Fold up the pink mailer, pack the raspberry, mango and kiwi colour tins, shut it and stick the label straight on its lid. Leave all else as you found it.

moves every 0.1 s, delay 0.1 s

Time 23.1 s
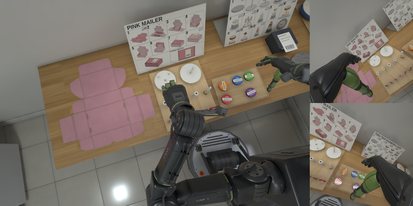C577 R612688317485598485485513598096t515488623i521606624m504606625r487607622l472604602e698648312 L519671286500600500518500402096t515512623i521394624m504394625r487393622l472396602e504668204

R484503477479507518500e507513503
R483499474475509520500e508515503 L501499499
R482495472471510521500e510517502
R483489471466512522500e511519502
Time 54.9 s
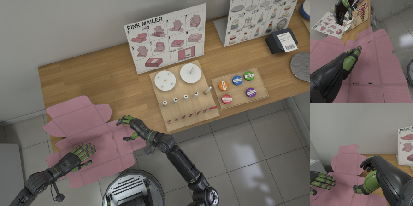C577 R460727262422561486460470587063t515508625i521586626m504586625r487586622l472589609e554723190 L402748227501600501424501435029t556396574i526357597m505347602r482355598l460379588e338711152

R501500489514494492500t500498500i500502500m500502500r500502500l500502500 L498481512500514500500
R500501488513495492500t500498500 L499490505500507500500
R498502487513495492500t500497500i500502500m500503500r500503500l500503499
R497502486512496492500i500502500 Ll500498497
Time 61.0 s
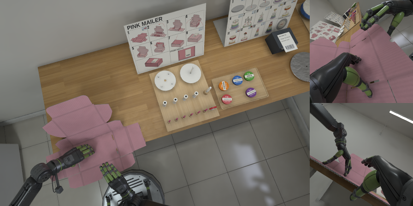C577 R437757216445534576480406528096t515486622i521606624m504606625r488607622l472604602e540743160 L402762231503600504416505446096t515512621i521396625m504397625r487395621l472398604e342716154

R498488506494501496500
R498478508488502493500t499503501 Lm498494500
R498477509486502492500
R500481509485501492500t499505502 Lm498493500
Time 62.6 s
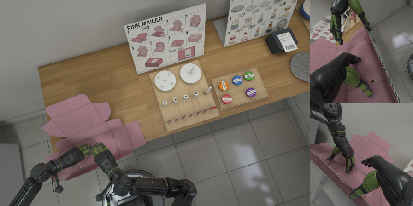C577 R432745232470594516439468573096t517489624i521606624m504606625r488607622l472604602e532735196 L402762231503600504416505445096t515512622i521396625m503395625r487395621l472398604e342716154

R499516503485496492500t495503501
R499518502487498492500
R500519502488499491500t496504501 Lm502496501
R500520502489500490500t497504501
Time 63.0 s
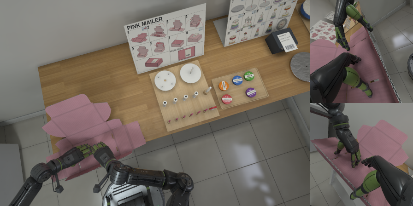C577 R431750232480598493432491573096t515488623i521606624m504606625r488607622l472604602e528732203 L402762231503600504416504445096t515512621i521396625m504395625r487395621l472398604e342716154

R500523502489501490500
R500526503490501490500t496510503
R501523504493501493500t495515505 Lm502497500
R501517505t494522507
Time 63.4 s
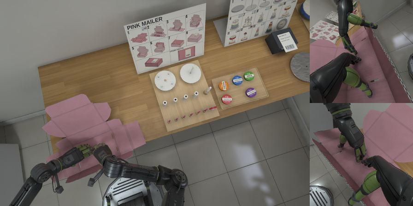C577 R432757230497597475432516572096t518474617i521606624m504606625r488607622l472604602e520731208 L402762231503600504417504445096t515512622i521396625m503394625r487395621l472398604e342716154

Rt493526509 Lm502498500
R500511507501500500500t492529509
Rt491531509 Lm503499501
Rt491535510 Lm503500501
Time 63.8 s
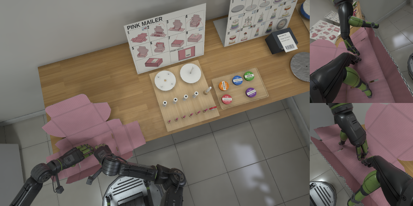C577 R432757229499596474432519571096t518474618i521606624m504606625r488607622l472604602e519731208 L402762231502600504416504445096t514512621i521396625m503393625r487395621l472398604e343716154

Rt491536509
R501507504t491537509 Lm503501502
R502502499t491537509
R503497497503501502500t492534507 Lm503502502
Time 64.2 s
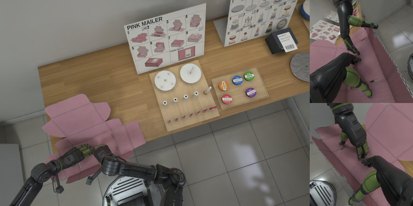C577 R432757229499596473432519571096t515481620i521606624m504606625r488607622l472604602e519731208 L402762231502600504417504445096t514512621i521396625m503394625r487395621l472398604e343716154

R503495497505501504500t495529505
R503496499508501507500t498523503 Lt499501500
R502497502512502509500t501514502
R502497504514502510500t503507501 Lm502502501
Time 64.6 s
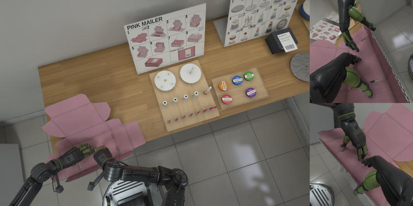C577 R433752227492598483432507573086t508505626i521606624m504606625r488607622l472604602e525732205 L402762232503600504417505445096t516513621i521396625m505394625r487395621l472398604e342716154

R502497504514501511500t504501500
R501497505514501511500t504498500
R501496505514501510500t504495500 Lt498500500
R502495507513501509500t503494499
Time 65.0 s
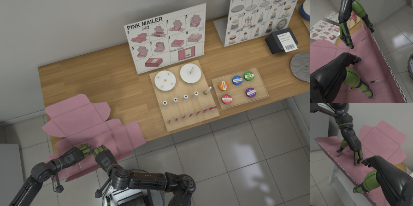C577 R433750229476597504433481572089t513502626i521606624m504606625r488607622l472604602e534733198 L402762232503600504416504445096t516514621i521396625m505395625r487395621l472398604e342716154

R501494510510501508500t502495499 Lm501502502
R499496514t500496499e505495503 Lt497500500m501503502
R496500519497499498500t498497499e495491517
R495505517492498495500t497498499e489491520
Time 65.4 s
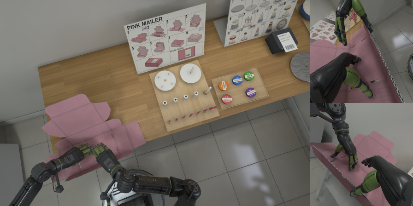C577 R433747232467593515436467569096t518493625i521606624m504606625r488607622l472604602e536733196 L402762232503600504416504445096t515514621i521396625m504395625r487395621l472398604e342716154

R496511511490498493500t495500500
R498517505489498493500t495501500
R499519502489498493500t495503500 Lm502504502
R500519500488499492500t496504501
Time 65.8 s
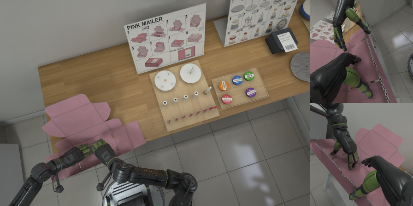C577 R431752236477597499431484571096t516487623i521606624m504606625r488607622l472604602e531730204 L402762232503600504416504445096t515514621i521396625m504395625r487395621l472398604e342716154

R500518499488500489500
R500517497487500488500
R500517496487500488500t499504501
R501513497490500490500 Lt497499500
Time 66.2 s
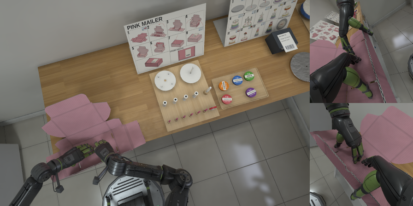C577 R432758234492598481430508571096t513489623i521606624m504606625r488607622l472604602e524729209 L402762232503600504417505445096t515514621i521396625m504395625r487395621l472398604e342716154

hold
Rt501502500 Lm501504501
hold
Rt501502501
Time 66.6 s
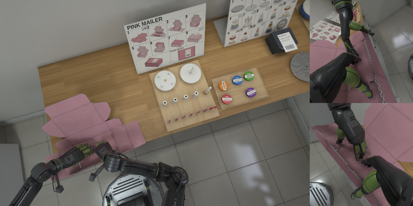C577 R432760233497597476430515570096t513490623i521606624m504607625r488607622l472604602e522728210 L402762232503600504417505445096t515514621i521396625m504395625r487395621l472398604e342716154

Rt501501501
Lt497499500
Rt501503500
Rm500499501 L497507496i500501500m502505502r500501500
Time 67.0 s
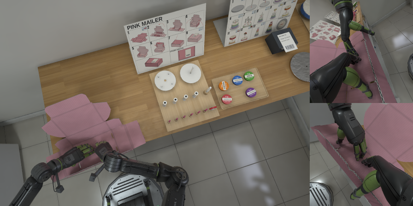C577 R432760233497597476430515570096t515489623i521606624m504607625r488607622l472604602e522728210 L402762232503600504416504445096t515514621i521396625m504395625r487395621l472398604e342716154

Rm499498501 L497494496497500502500
L497482496497497501500t499494503m501504501r500502500l500499500
L497476497498492498500t502489505i501500500m499502500r500502500
Rm499501501 L496478497498488497500t502484505i500502501m499501500r500504500l500502501
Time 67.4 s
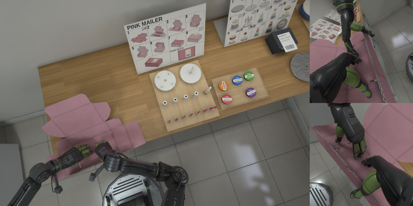C577 R432760234497597477430515570096t516491623i521606624m504605625r488607622l472604602e523729210 L401759231502600501418502443096t513512622i521401626m505399626r487396621l472398604e341715154

L495483496498486496500t502499500i500499499m499498499
L495486497498484495500t501495501i500499500m500501500r500504500l500503502
Rm500501500 L494489497498483495500t500506498i500496499m500501499l500499500e492496490
L494489497498483495500t500501499i500503500m500504500r500504500l500502501
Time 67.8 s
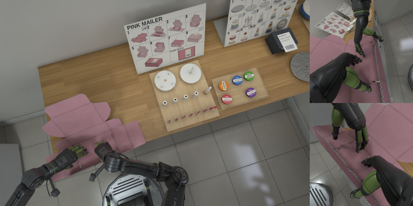C577 R432760233497597477430514570096t516491623i521606624m504606626r488607622l472604602e523729209 L399751229509600500434506425086t515501626i521400626m504399626r488401621l472400605e337712149

Rt499501500 L494488496498483496500i500503500m500504500l500503502
L495489496498483496500t500498499m500505500r500505500l500502501
Rm500502500 L495489496498483495500t500497500i500502499m500504500l500504502
L494489496498483495500t500496500m500505500r500505500l500504502
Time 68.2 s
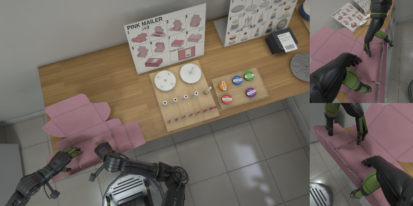C577 R432760233497597477430515570096t516492623i521606624m504606625r488607622l472604602e523729209 L396746228516599500457507410083t515502624i521403626m504404625r488406621l472404606e335712144

L494489496498483495500t500495500i500503500m500505500
L494490495498483495500i500505500m500505500r500503500l500503501
Rt499501500 L494491494498483496500t500497500
L494492492498483496500i500504500
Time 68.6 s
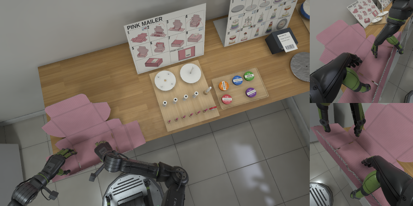C577 R432760233497597477430515570096t516491623i521606624m504606625r488607622l472604602e523729209 L394742226523597503482507402072t515496625i521409626m504410625r488410621l472408608e334712140

L493495488499483496500t500495500i500501500m500502500
L491498484499483496500t500494500i500501500
L490501480499483497500t500498500m500500499
L489504478500483498500t500504500i500498500m500497500r500498500l500498499
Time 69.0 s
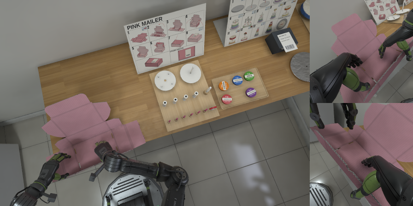C577 R432760233497597477430515570096t516491623i521606624m504606625r488607622l472604602e523729209 L390740221528596508509506401065t515491625i521411626m504412625r488411621l472409608e332714132

L490508479500484498500t500507500i500497500m500496500r500497500
Rm499502500 L492515485500487498500
L494525495501492499500
L496528504501496500500t500498500i500501500m500501500r500502500l500501501e505509494
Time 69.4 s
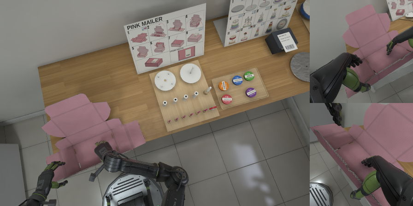C577 R432760233497597477430515570096t516491623i521606624m504607625r488607622l472604602e523729209 L386745214528595515531506405074t515498625i521408626m504409625r488408621l472407607e332716123

Rm500502501 L497520513500498500500t500491500i500504500m500503500e506507506
L497509520499499500500t500496500m500504500r500504500l501504501
L499503523498500500500t500496500i500502500m500502500r500506500l501504501
L503500524497500500500t501489500i500505500m500503500l500504501
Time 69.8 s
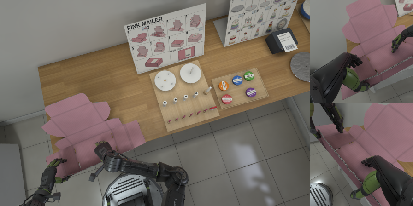C577 R432760233497597477430515570096t515491623i521606624m504608625r488607622l472604602e523729210 L384753219528595516534506406067t515493625i521412626m504411625r488410621l472409609e334719126

Rm500500501 L511500524497500499500t502477498i500511500m500505499
Rm500499500 L518500523497500499500t502478498
L525500519497500499500t500506500i500498500m500501500
Rm500498500 L528500513496500499500t500518501m500499501r500499500l500499500
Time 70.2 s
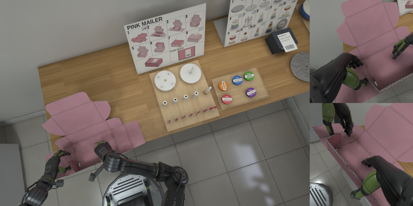C577 R432760233497597477430514570096t515492623i521606624m504609625r488607622l472604602e522729210 L388753229529595511534500406043t515476624i521421626m504416624r488415621l472413609e339722138

L529501507494500498500t500521500i500494500
Rm500497501 L528502501493500498500t501516499i500496500m500498500r500498500l500498500
L524502496494500498500t502511499
Rm500496501 L517501494495500498500e507501510
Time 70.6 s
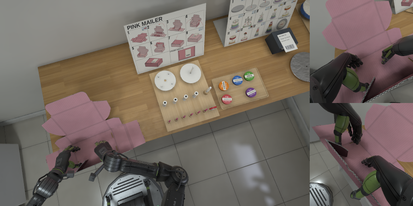C577 R432760233497597477430515570096t516491623i521606624m504609625r488607622l472604602e522729210 L400754233532595502533491406066t513495624i521414626m504415625r488414621l472411609e347725149

Rm500495501 L509500496t502503500e502498506
L497499498501500500500t501497500i500502499m500502500r500502500l500501500
R501505499m499496501 L479497501508499500500t501495500
L464496499511499498500t500494500i500502500
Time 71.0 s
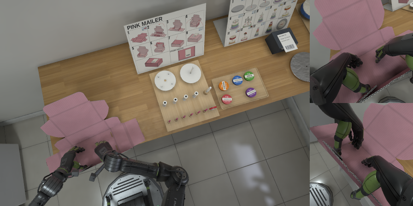C577 R432760233497597476430515570096t515491623i521606624m505607625r488607622l472604602e523729209 L403755232533594501533489406067t515496624i521415625m504414625r488414621l473414610e346725148

L458497488510500496500t500495500i500503500m500502500
Rm499496502 L455498483508500495500t500498500i500500501m499500500l500498499
L453500488505500494500l499496499
L451501495502499495500i500499500m500499500l499496499
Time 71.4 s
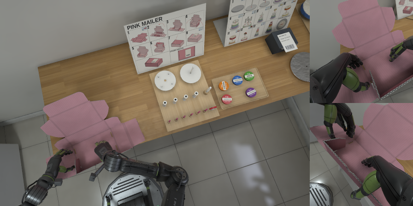C577 R432760233497597477430515570096t515491623i521606624m504607625r488607622l472604602e523729209 L387754228537592513533500406060t515491624i521417625m504416625r488415621l473417611e337721133

Rm499496501 L450502499501499496500
Rt501501501 L459501500502500496500
L478500499
hold
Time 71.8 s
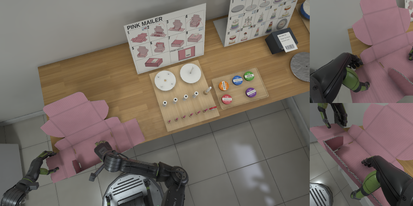C577 R432760234497597477430514570096t515490623i521606624m504606626r488607622l472604602e523729209 L367754227544588516533500406061t515491624i521416625m504415625r488415621l473414610e330713123

hold
hold
hold
hold
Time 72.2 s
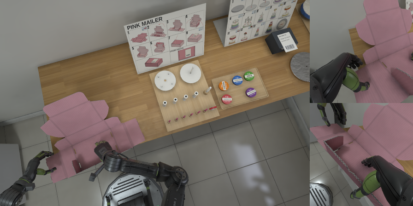C577 R432760233497597477430514570096t516491623i521606624m504606626r488607622l472604602e523729209 L365754227544588516534500406061t515491624i521416625m504415625r488415621l473414610e330712122

Rm500497500 L502500500
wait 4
Rm500497501
hold
Rm500497502 L497499508500499500500
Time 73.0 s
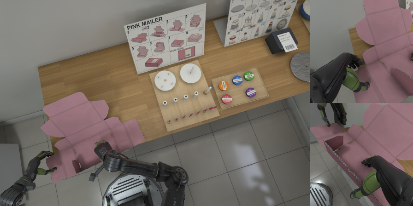C577 R432760233497597477430515570096t516491623i521606624m504606625r488607622l472604602e523729209 L365755227544588516534500406061t515491624i521416625m504415625r488415621l473414610e330713122

L491498522500498499500
L488498531501498498500
L489499533501498498500
Rm499497501 L498498527501498499500
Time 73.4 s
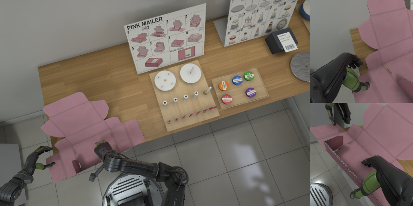C577 R432760234497597477430514570096t516491623i521606624m504606626r488607622l472604602e523729209 L362754235546587517535500406061t515491624i521416625m504415625r488415621l473414610e332714129

L512498517e507503518
Rt499502500 L522499506
L524498498500499501500
L522500488499500502500
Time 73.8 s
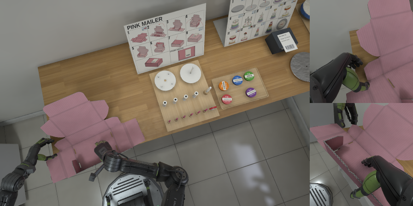C577 R432760234497597477430514570096t516491623i521606624m504606626r488607622l472604602e523728209 L365754243546587519537500407061t515491624i521416625m504415625r488415621l473414610e335716136

L520500479499500502500
L520500475499500502500
L521500475499500503500
Rt500501501m500498500 L524500480498501504500
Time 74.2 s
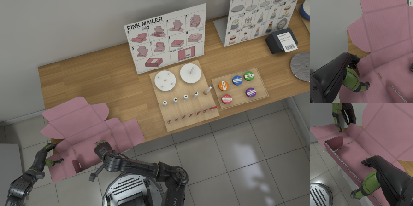C577 R432760233497597477430514570096t515492623i521606624m504606626r488607622l472604602e523728209 L375755235543589518538500407061t515491624i521414625m504415625r488415621l473414610e335719131

L529501487497501506500
L533502493497501507500i501503500
Rt501502500 L534504498497501507500
L531504506497500507500
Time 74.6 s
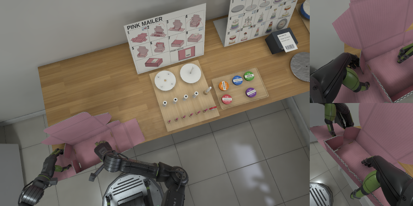C577 R432760233497597477430515570096t515490623i521606624m504607625r488607622l472604602e523728209 L385755230536592515538500407061t515491624i521414625m504415625r488415621l473414610e338722134

L527505513498500507500i501502500l500498499e519508531
L521505517498501506500
Rt500501501 L513503520
L505501520499500501500t500500501i500499501l499498499
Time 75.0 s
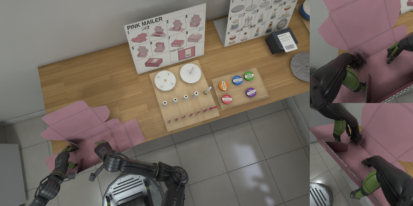C577 R432760233497597477430515570096t516491623i521606624m504607625r488607622l472604602e522729210 L396758236526596511537500407060t515491624i521418625m504415625r488415621l473416611e348726148

Rt499502501m499497502 L502500518l499497499
Rt499502500 L501500513i499499500
hold
L498493496
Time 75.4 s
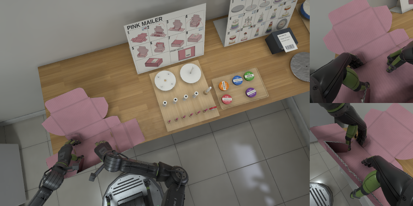C577 R432760233497597477430514570096t516491623i521606624m504606626r488607622l472604602e522729210 L397759242526596510537500407060t515491625i521416626m504416625r488415621l473417611e350726152

L496482486t500496500i500502500m500501501
L496473480t501492499i500504500m500502500
L497468479
Rt499502501 L500468483500501500500t500497500i500501500
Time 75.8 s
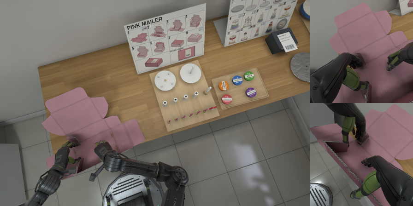C577 R432760233497597477430514570096t516491623i521606624m504606626r488607622l472604602e523729209 L396752237526596511538500407054t515487625i521418625m504417625r488415621l473417611e347724150

L504472487499503500500t500503500i500498500m500499500r500499500l500501500
Rm500497500 L506478490498504500500t500509500i500493500m500495500r500497500l500495499
Rt500501500 L507486493498505499500t500510500i500493500m500494500r500496500
L507493494497506499500t500510500i500493500m500494500r500495500l499490497
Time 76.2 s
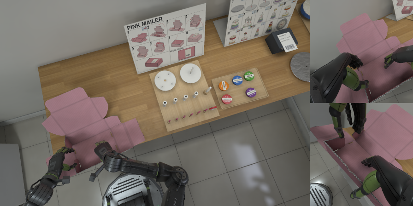C577 R432760233497597477430514570096t515491623i521606624m504607626r488607622l472604602e523729209 L397740231526596509535499406056t515487624i521417626m504416625r488414621l474418611e344721150

L506496495497506499500m500496500l499493498
L507496495498506499500t500505500i500495500m500495500r500495500l499493497
L507497495498506499500r500497500
L507498495497506499500t500505500i500495500m500495500r500495500l499494498
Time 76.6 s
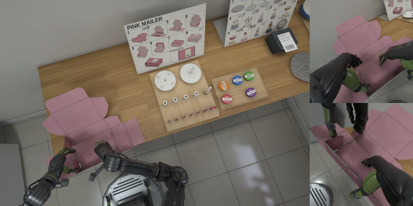C577 R432760234497597477430515570096t516491623i521606624m504606625r488607622l472604602e522729210 L400738229528596503526495404073t515497624i521409626m504409625r488408621l473409609e344719151

Rm499497501 L507499496497506498500r500497500e498495503
L507499496498507498500t500505500i500495500m500495500r500495500l499493497
Rt499501500 L506499496498506499500
L507500496497506499500t500505500i500495500m500495500r500495500l500495498
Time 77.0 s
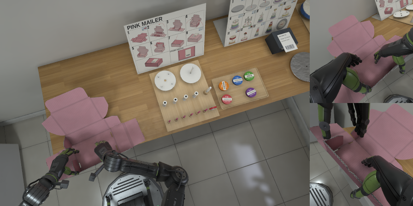C577 R432760233497597477430515570096t516492623i521606624m504606625r488607622l472604602e522729210 L403738227531595496516491402084t515503624i521404626m504404625r488403621l472404607e343718152

L507500496497507499500t500503500i500497500m500497500
Rm499497502 L507499496498507499500t500504499i500496499m500495500r500495500l500496498
L507499496498506499500m500497500r500497500
L507500495497506499500t500504499i500496499m500495500r500496500l500496498
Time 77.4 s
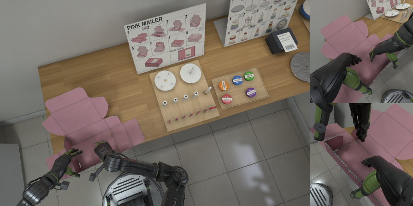C577 R432760233497597477430514570096t515492623i521606624m504606625r488607622l472604602e522729210 L406738225531594489506487401094t515508624i521398625m504398625r487398622l472399604e343717154

Rm500497501 L507500495497506498500t500503499r500497500
L506499497498505499500
hold
hold
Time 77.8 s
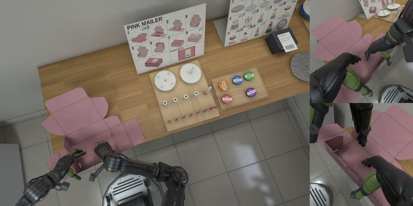C577 R432760234497597477430514570096t515491623i521606624m504606626r488607622l472604602e523729209 L409738224532593483497483402096t515512623i521394624m504394625r487393621l472396602e344717155

hold
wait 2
Rm499498500 L499499499
hold
hold
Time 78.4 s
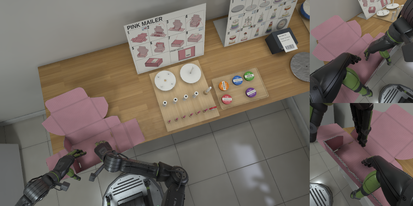C577 R432760233497597477430514570096t515491623i521606624m504606625r488607622l472604602e523729209 L409738223532593483497483402096t515512623i521394624m504394625r487393621l472396602e344717155

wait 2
Rt500501500m500497501
L500503500
L499516501
L499528503
L499532504
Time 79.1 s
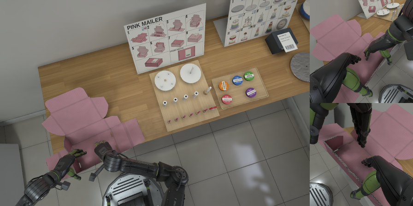C577 R432760233497597477430515570096t516492623i521606624m504607625r488607622l472604602e522729210 L409741224532593483497483402096t515512623i521394624m504394625r487393621l472396602e344718154

L499531504
L498526503
L499521502
Rt500500501 L499519502
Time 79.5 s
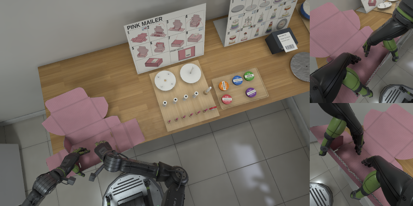C577 R432760234497597477430515570096t516492623i521606624m504606625r488607622l472604602e522729210 L408755226532593482497483402096t517515622i521394624m504394625r487393621l472396602e346723150

Rt500497501m499497502 L499517502
Rt500496500 L498513501t497496501
Lt495495502
Lt494494502
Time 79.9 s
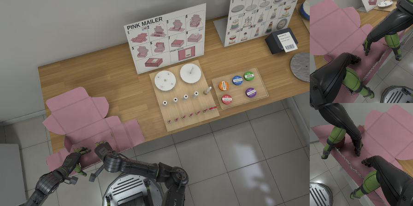C577 R432760233497597477430514570096t515489623i521606624m503609625r488607622l472604602e522729210 L408758226531594485497485401096t519515622i521394624m504393625r488394621l472396602e347724149

Rm501494501 L498511501497501499500
Rm501494501 Lt494489503r498499500
Rm501493501 Lt494487503
R502503501498501499500t500501500i500497501m500496500r500497500l500499501 Lt493486503
R507495503501503501500t500506502i500495502 Lr498499501
